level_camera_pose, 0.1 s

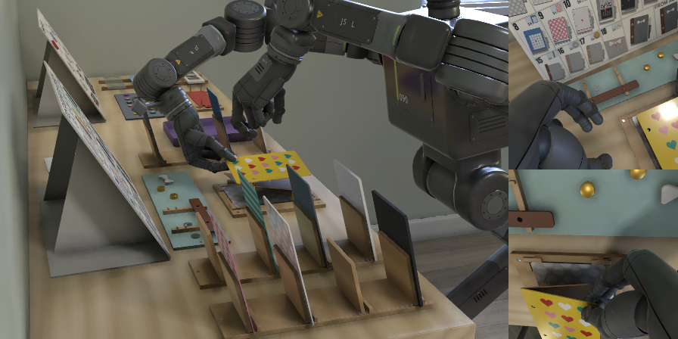R -51 467 1389, 90 23 -36, -18 97 17, 0, tips 15 43 124, 20 53 125, 7 52 125, -10 43 56, -22 42 51. L 14 345 1231, 18 90 41, 91 -31 29, 34, tips 15 -22 124, 24 -71 125, 6 -71 125, -10 -40 65, -22 -40 59. Base. Camera 531, 0 33 94, 100 0 0
R487617597590523464482597517000t500500500i500500500m500500500r500500500l500500500 L504586558518590541591469529034t500500500i500500500m500500500r500500500l500500500 B500500500

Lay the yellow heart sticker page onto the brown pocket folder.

Rt505537479i499481491m497480487r500499500l500500501 Lt500499500i500501500
